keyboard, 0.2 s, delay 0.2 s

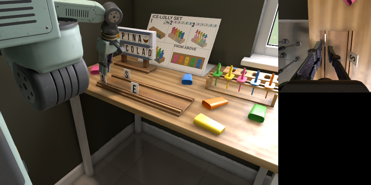R -156 332 830, -21 97 15, 60 0 80, 17. Camera 426, -1 48 88, 100 2 0

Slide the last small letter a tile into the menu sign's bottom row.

> f16
